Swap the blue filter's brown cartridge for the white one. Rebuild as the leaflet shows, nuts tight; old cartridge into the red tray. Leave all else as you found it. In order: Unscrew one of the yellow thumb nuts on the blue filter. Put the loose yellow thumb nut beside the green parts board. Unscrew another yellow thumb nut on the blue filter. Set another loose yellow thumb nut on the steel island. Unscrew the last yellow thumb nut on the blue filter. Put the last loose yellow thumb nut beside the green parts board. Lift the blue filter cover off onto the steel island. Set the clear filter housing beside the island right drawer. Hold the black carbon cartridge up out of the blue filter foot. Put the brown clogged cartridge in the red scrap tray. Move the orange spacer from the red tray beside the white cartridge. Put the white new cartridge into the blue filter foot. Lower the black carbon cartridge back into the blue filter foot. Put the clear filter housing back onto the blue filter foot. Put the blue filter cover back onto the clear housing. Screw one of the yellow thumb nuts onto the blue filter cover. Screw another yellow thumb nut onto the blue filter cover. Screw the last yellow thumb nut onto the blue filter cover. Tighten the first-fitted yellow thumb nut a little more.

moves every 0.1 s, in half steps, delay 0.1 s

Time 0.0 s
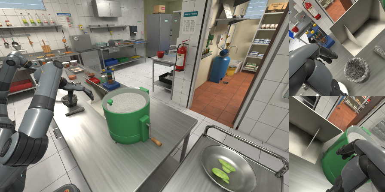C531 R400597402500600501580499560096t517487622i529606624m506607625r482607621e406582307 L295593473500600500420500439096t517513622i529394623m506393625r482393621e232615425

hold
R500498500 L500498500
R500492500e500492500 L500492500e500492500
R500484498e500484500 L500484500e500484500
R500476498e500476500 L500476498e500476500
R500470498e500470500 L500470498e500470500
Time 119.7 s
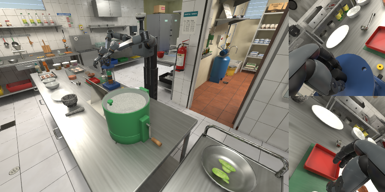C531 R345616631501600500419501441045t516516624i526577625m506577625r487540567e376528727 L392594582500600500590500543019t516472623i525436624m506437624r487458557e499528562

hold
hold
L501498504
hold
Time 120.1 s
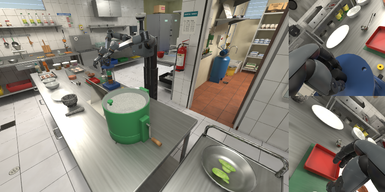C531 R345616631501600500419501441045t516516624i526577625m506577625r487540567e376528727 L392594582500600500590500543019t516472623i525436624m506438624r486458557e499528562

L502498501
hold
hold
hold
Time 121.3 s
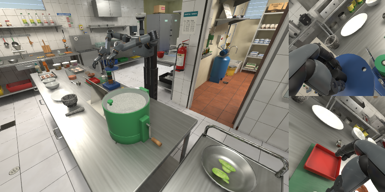C531 R345616631501600500419501441096t517490623i529601625m506604625r487540567e376528727 L410593556499600500582501557019t516472623i525436624m506438624r486458557e518527559

R500480500 L555568419500480498500
R505464495500504502500 L544592434500480500500
R521454477500520502500 L540604443500482500500
R541452456500536500500 L537606448500482500500e498546492
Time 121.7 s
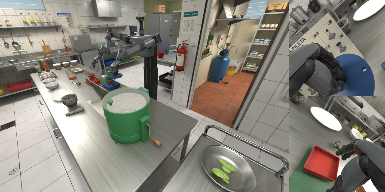C531 R346611630500600500417500444096t517489622i529604624m506605625r487540567e376526728 L421610540500600500573500569019t516472623i525436624m506438624r486458557e527533558

R559450437500548500500 L537608448500482500500e494548493
R569452425502554500500 L535608447500482500500e497550495
R574460419502558500500 L534604451500484500500e491552496
R578468418502560501500 L531594456498486500500e491552496
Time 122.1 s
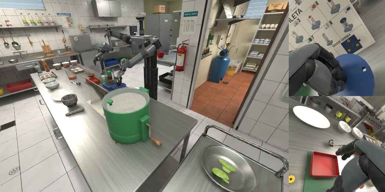C531 R358601616501600499403501477096t517489622i529604624m506605625r487540567e374522712 L429634528500600501563499578019t516472623i525436624m506438624r486458557e526544557

R579478416502562501500 L523574468498488500500
R579492416502560500500e538502352 L514556482
R581496416500560500500e551508357 L506540490499496502500
R580498418500558502500e562520367 L503536497
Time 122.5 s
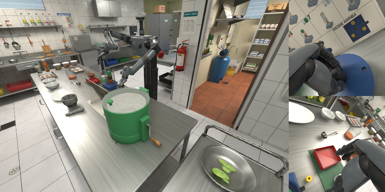C531 R375597598501600500403501523096t517489622i529605624m506605625r487540567e379519681 L433649522500600500557500582019t516472623i525436624m506438624r486458557e525553556

R573500426502552500500e566530384 L502532500
R561504437502546500500e571522406 L500528502500500500500
R540512460500534500500e559510435 L499514502
R518516481498522500500e535508463 L499502502
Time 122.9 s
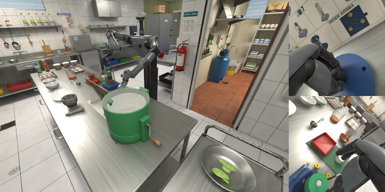C531 R390597583500600501418500558096t517489622i529605624m506605625r487540567e394524655 L433656521499600500557500582019t516472623i525436624m506438624r486458557e523558557

R503514497498512500500 Lm500511496r500499500
L499502502
hold
hold
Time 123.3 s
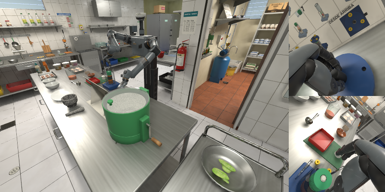C531 R391600582500600500423500564096t517489622i529605624m506605625r487540567e398525651 L433656521500600500557500582019t516472623i525436624m506437625r486457557e523558557

R501520498
R501542498
R500550498
R498548499
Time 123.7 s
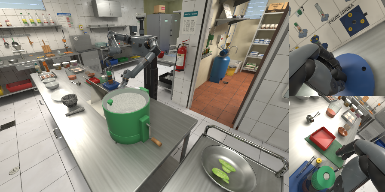C531 R392606581500600500423500564096t517489622i529605624m506605625r487540567e398528650 L433656521500600500557500582019t516472623i525436624m506437625r486457557e523559557

R498544500
R500536500
R500522500
hold
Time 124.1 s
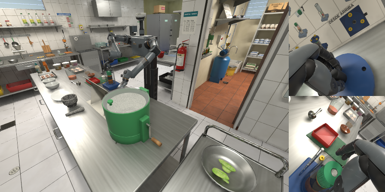C531 R392614581500600500423500564096t517489622i529605624m506605625r487540567e398533648 L433656521500600500557500582019t516472623i525436624m506437625r486457557e523559557

hold
hold
R500500500t500509501i500496501m500496500 Lt502487496i499507498m500506497
R500502500 L500500500t500499500i500501500m500501500
Rt500507501i499494501m500496500 Lt500501500i500499500m500499500
